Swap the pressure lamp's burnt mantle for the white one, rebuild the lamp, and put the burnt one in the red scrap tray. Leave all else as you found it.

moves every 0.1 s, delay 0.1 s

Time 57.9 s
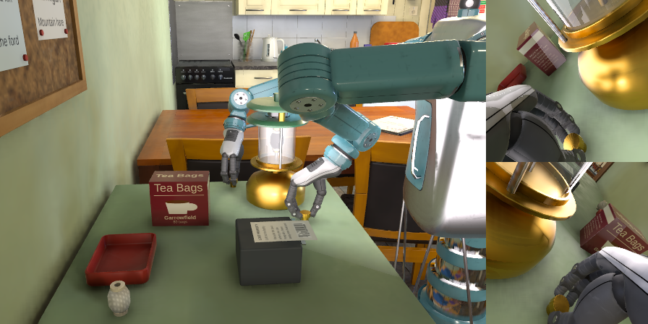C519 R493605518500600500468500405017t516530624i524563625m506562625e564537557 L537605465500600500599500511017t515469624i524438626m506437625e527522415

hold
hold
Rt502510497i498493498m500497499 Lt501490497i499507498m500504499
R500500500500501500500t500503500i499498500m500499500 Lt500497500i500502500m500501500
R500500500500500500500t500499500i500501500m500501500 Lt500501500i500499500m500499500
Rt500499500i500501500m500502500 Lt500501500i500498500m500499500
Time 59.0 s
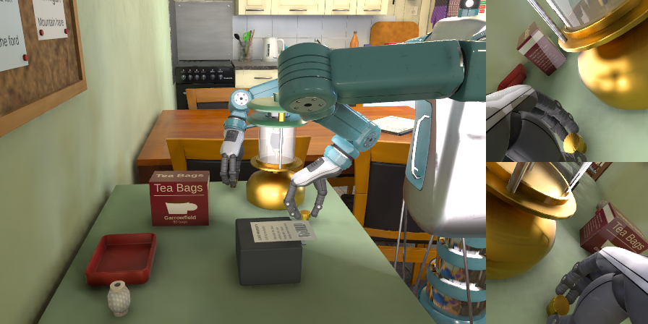C519 R493605518500600500467500406029t515525624i524569626m506568625e564537558 L537605465500600500599500511028t515474624i524432626m506431625e527522415

R501473501500501500500m501506500 L499473500
R507460507500508500500 L497459502500501500500e499470491
R514452512500516500500 L494450504500502500500e501462489
R518449516500520500500 L493446506500503500500e503460486
R520449516499522500500 L493445506500504499500e507460486
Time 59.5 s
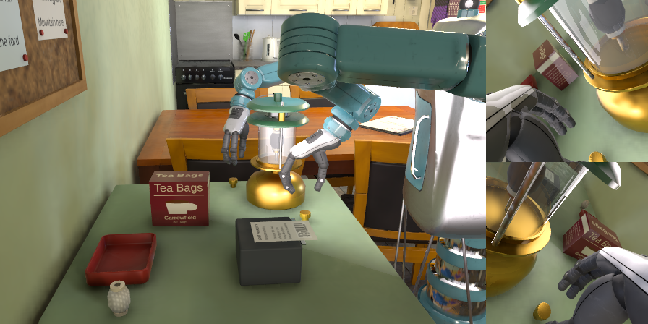C519 R496589521500600500457500410042t515518624i524575626m507575625e569527569 L536589465500600501600500509046t515483624i524423626m507422625e527511412

R520450515499523499500 L492446506499504499500
R520450516499523499500e527458523 L492446507499503500500
R520451516500523499500 L492446507500503500500
R520450516500523499500 L492445507500503500500
R520450516500523499500 L491446508500503500500
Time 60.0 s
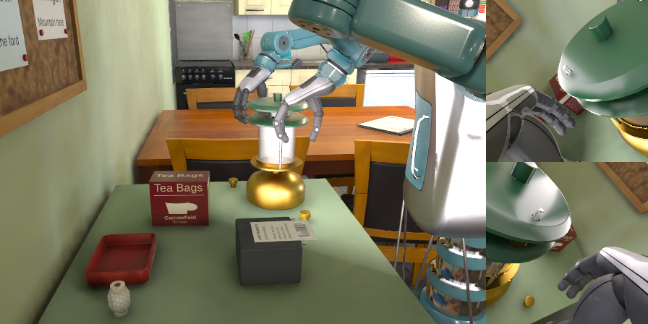C519 R507560530499600500422500438042t515518624i524575626m507576625e584506585 L532557469500600500600500502046t515484624i524423626m507422625e531492404

R519450517500523499500 L490449513500504500500e511477497
R519450517500522500500 L489458525500504500500e509480512
R518452516500521500500 L488469538500504500500
R515462513500518499500e518480501 L487484547500504500500
R510473509500513499500e512485499 L487494550500503500500
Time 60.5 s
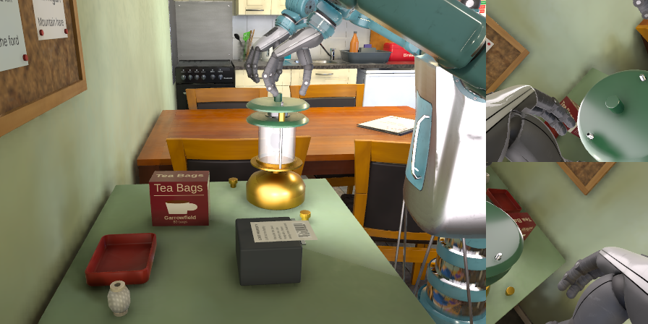C519 R517534539499600500404499473042t515518624i524575626m507576625e598492590 L526535482501600500600499496046t515484624i524423626m507422625e536482407

R505486504e506492499 L490500541500502500500
R501495501500502500500 L493501529501502501500
R500499500 L496501515
L498501505
hold
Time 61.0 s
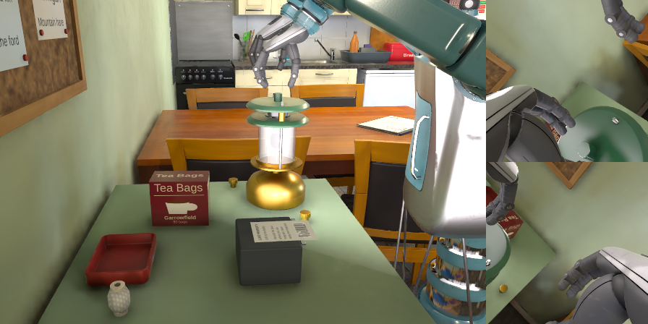C519 R519529541500600500402500482042t515518624i524575626m507576625e601488589 L522534498500600500600500492046t515484624i524423626m507422625e536483423

hold
L501510500t501496500i500504499m500502500
L502518500t501491500i500509499m500508500
L501518500t500488500i500513500m500512500
L500513500t500489500i500511500m500512500
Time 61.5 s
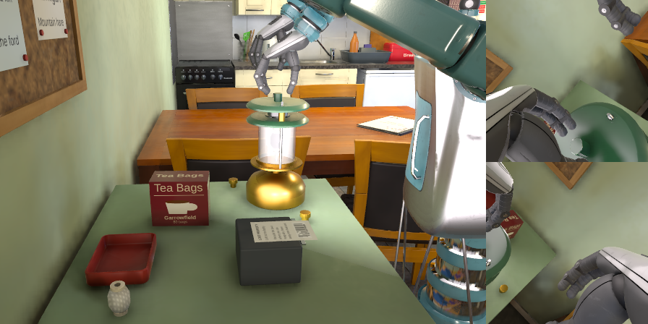C519 R519529541500600500402500482042t515518624i524575626m507576625e601488589 L522539498500600500600500492036t515478624i524428625m507427625e535485423

Lt500490500i500511500m500512500
Lt500491500i500505500m500507500
Lt500497500i500505500m500505500
Lt500498499i500502499m500502499
Lt501489496i499506498m499506497
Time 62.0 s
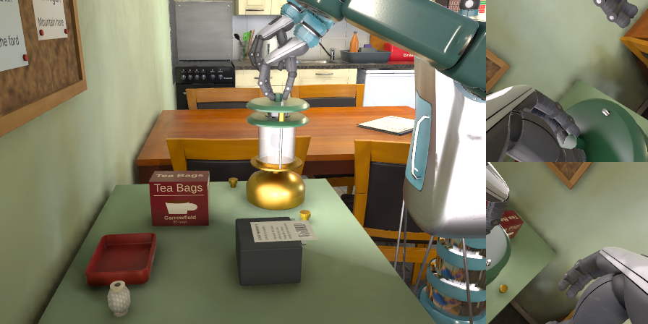C519 R519529541500600500402500482042t515518624i524575626m507576625e601488589 L522542498500600500600500492015t515469625i524439626m507439626e535486424

Lt502480492i498509496m499509495
Lt502478491i498510496m499510495
L500498500t502479492i498512496m500510496
L500488500
L500477500
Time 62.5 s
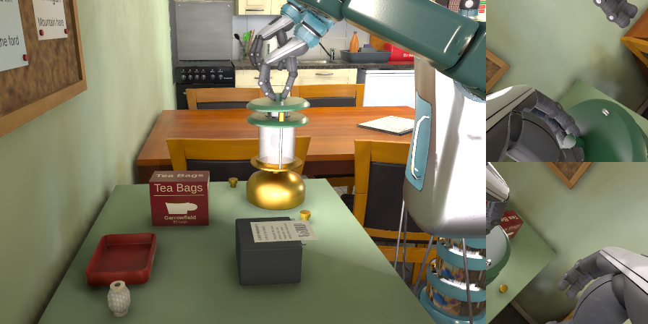C519 R519529541500600500402500482042t515518624i524575626m507576625e601488589 L522541498500600500600500492011t515466623i524440625m506440625e535486424

L500472496m499511495e507484494
L499473491
L497481479499501500500
R500501498500499500500 L494491466499502500500
R500504489500496500500 L492497454500502500500
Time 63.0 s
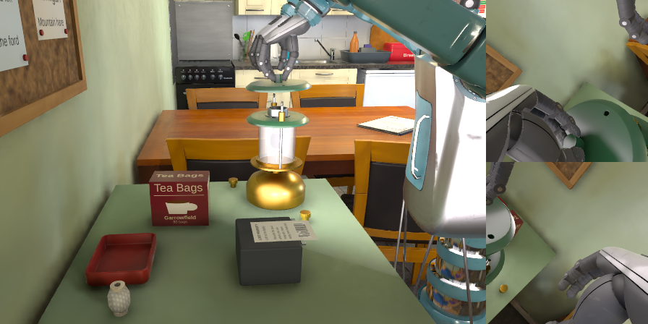C519 R519529541500600500402500482042t515518624i524575626m507576625e601488589 L522529492500600500600500491011t515467624i524441625m505441625e537480419

R501507479500492500500 L491499446500502500500
R502510467500487500500 L491500442500502500500e503508439
R502512459500483500500 L491500442500502500500e509509439
R502513456500482500500 L491500443500503500500e513513441
R502513458500483499500 L490500443499503499500e517516442
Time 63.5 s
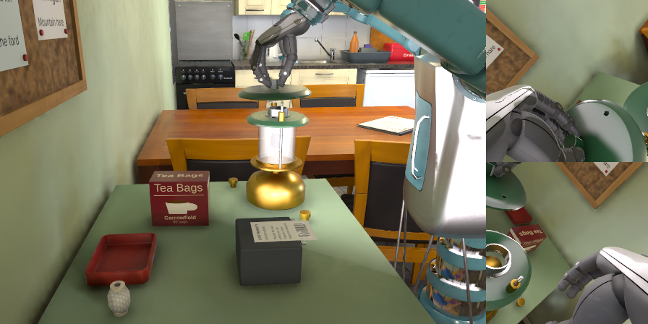C519 R520534525500600500408500461042t515518624i524575626m507576625e596488587 L517529463499600501599501487011t515467624i524441625m505441625e538484389

R502510467500486500500 L491501442499502499500e521520444
R501507477499490500500 L492504442499502500500e526523446
R501504488499495500500 L494508444500503500500e530527449
L495513445500503500500e534529453
L498518445499503500500
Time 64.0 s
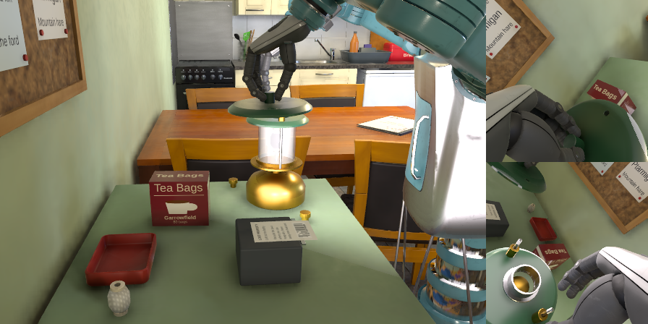C519 R521538512500600500417500445042t515518624i524575626m507576625e588489582 L513532433500600501598500482011t515467624i524441625m505441625e550495359

L500524447
L501529450500502500500
L503534454500503499500
L506538457499503499500
L508541461499503500500
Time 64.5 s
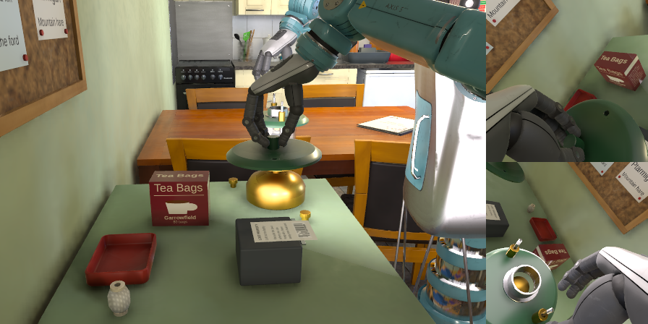C519 R521538512500600500416500445042t515518624i524575626m507576625e588489582 L514547406500600500597500477011t515467624i524441625m505441625e573513340

L509544464500502500500
L510546467500502500500e545521493
L511547469500502500500
L511547470500503500500
L511548469500503500500
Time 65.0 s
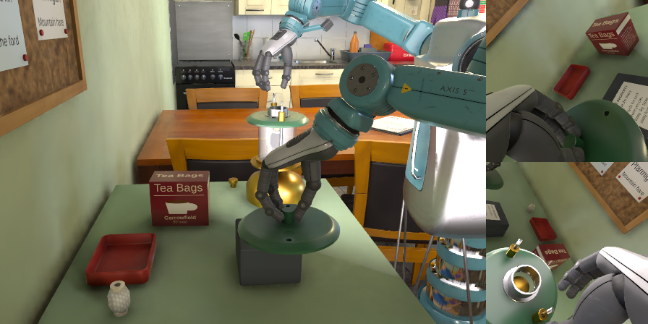C519 R521538513500600500416500445042t515518624i524575626m507576625e588489582 L519571388500600500596500472011t515467624i524441625m505441625e596524335

L511548469500502500500e529505502
Re500500500 L510546471500502500500e521505502
L508542475e512503502
L506536484500501500500e504500501
Re500500500 L503530492e497502500
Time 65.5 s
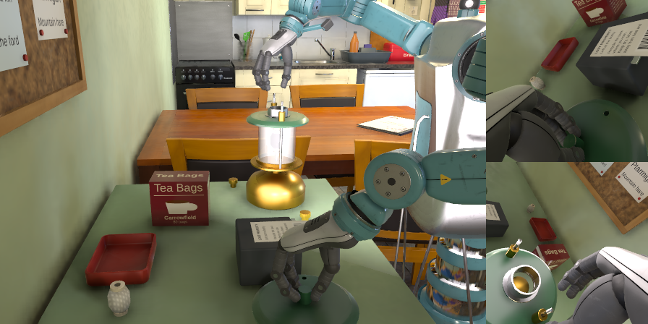C519 R521538513500600500416500445042t515518624i524575626m507576625e588489582 L524595374500600500595500469011t515467624i524441625m505441625e609527335

L500520498e495500499
L500512500e494497499
Li497512496
L500501500
hold
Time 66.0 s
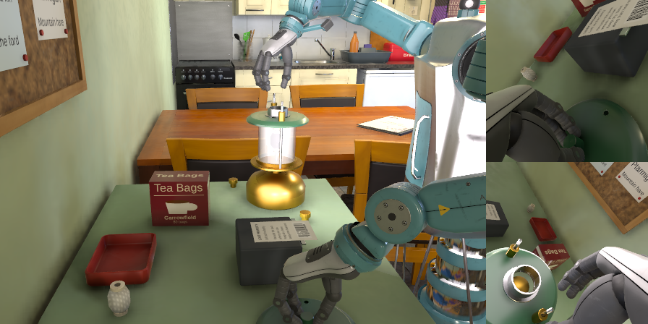C519 R521538513500600500416500445042t515518624i524575626m507576625e588489582 L525603373500600500595500468011t515467624i524441625m505441625e607526335

hold
L500500500t501490497i499506498m500505498
Lt501500500i501500500m500501500
Lt500501500i500499500m500499500
L500500500500501500500t500501500i500498500m500498500
Lt500501500i499497500m500497500
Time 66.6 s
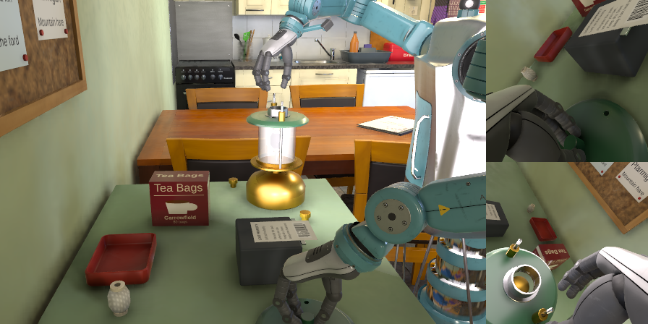C519 R521538513500600500416500445042t515518624i524575626m507576625e588489582 L525603372500600500595500468014t515469624i524440626m505440625e607526335

L500498501500500500500t500502500i500497500m500497500
L500486501t500509500i500490500m500491500
L499471504t500513500i500487500m501487500
L496463516t500510500
L493460530
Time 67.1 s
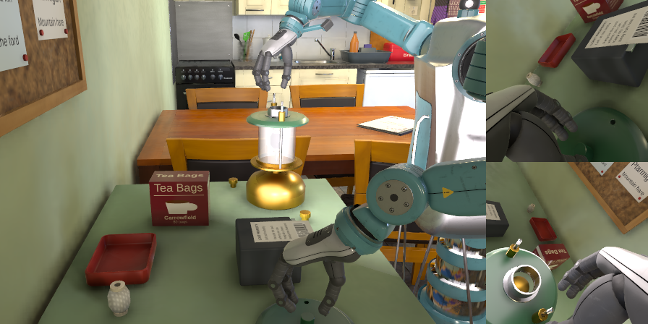C519 R521538513500600500416500445042t515518624i524575626m507576625e588489582 L525595374500600500595500468035t515479624i524428626m506428625e609525335

L491460540500501500500e478502500
L490461544
L490461545500501500500
L490461545500501500500
L490461545500501500500
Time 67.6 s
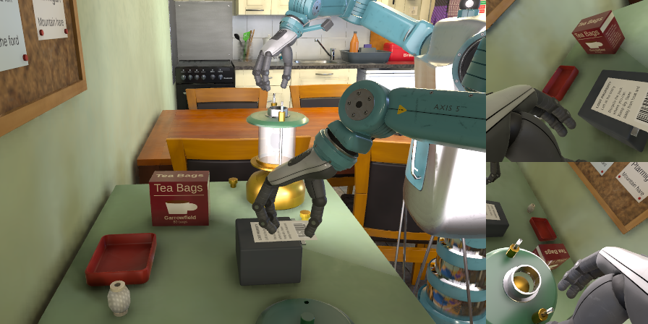C519 R521538513500600500416500445042t515518624i524575626m507576625e588489582 L520574395500600500594500467042t515482624i524425626m506425625e596524335

L490461545500501500500
L490461545
L490461546500501500500
L491462547
L493464548500501500500e456468531
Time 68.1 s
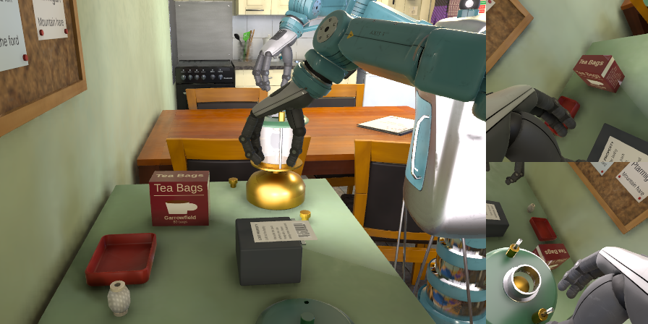C519 R521538513500600500416500445042t515518624i524575626m507576625e588489582 L514554419500600499594500465042t515482624i524425626m506425625e569513342

L497469551501502500500e461465536
L501474553e464467541
L506480556
L509485558500501501500
L513492558
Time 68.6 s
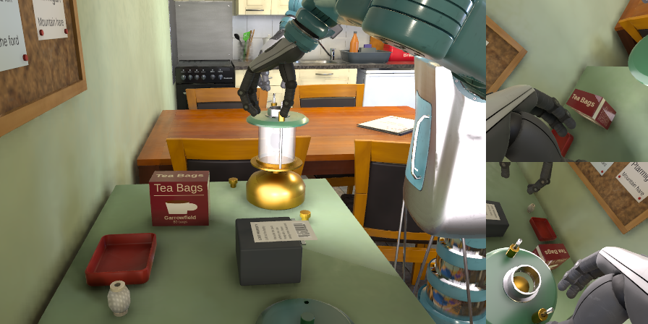C519 R521538513500600500416500445042t515518624i524575626m507576625e588489582 L514539447500600500593500464042t515482624i524425626m506425625e547496362

L516497558500501500500e477481554
L518499558e482482557
L517500555501501500500e487487557
L514500545e492492546
L511501532e496495532
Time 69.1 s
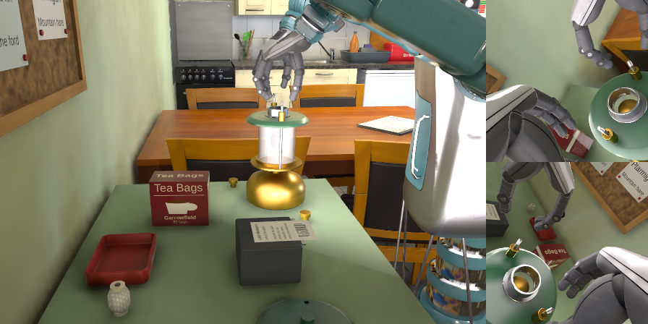C519 R521538513500600500416500445042t515518624i524575626m507576625e588489582 L522538477500600499593500462042t515482624i524425626m506425625e535487392

L506500517
hold
L500500500500501500500
hold
hold
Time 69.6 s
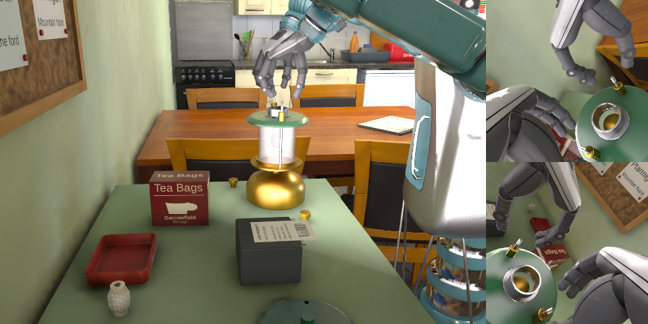C519 R521538513500600500416500445042t515518624i524575626m507576625e588489582 L524538483500600500592500461042t515482624i524425626m506425625e534485401

R500517500t500503500i500495499m500497500 L498516500t500497500i500503500m500502500
R501532500t500509500i500490499m500492500 L497530500t500491500i500509500m500508500
R500532500t500512500i500487500m500488500 L498531500t500488500i500512500m500512500
R500521500t500511500i500488500m500488500e497506500 L499521500t500489500i500513500m500512500
R501510500t500510500m500489500e499500499 L501510500t500490500i500506500m500511500
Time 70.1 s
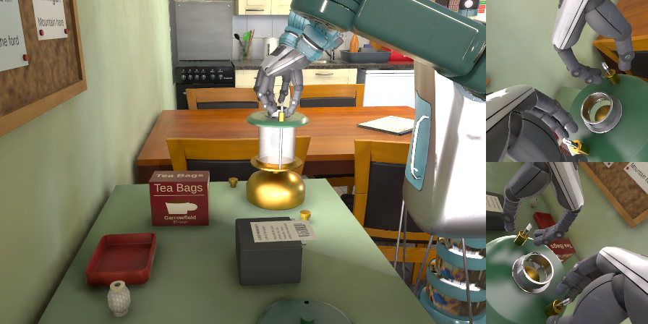C519 R521548513500600500416500445024t515527624i524565626m507567625e587493583 L523548484500600500592500461024t515473624i524434626m506433625e532490402

Rt500503500i500494500m500495500 L501503500t500492500i500506500m500505500
R500500500t500503500m500496500 Lt500498500i500504500m500504500
Rt500500499i499499500m500499500 Lt500499500i500502500m500501500
Rt500504499i499498499m500497499 Lt500498499i499502499m500502499
Rt501508498i499497498m499496498 Lt501494498i499502499m500503499
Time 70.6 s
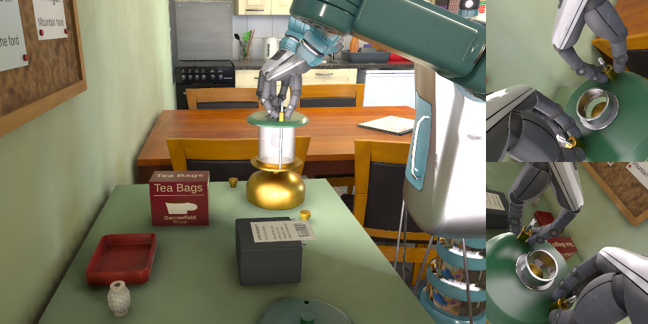C519 R521550513500600500416500445011t515533624i524558626m507559626e586493583 L524550484500600500592500461010t515467624i524441626m506441626e531491402

Rt501508498 Lt501494498i499503499
R500497500t501508498i499496499m500495498 L500497500t501493498i500504499m500504499
R500485500i499495499 L500485500
R500472500 L499470499m500504498e507484496
R502463501500501500500 L499461497t500493498m500504498e510479493
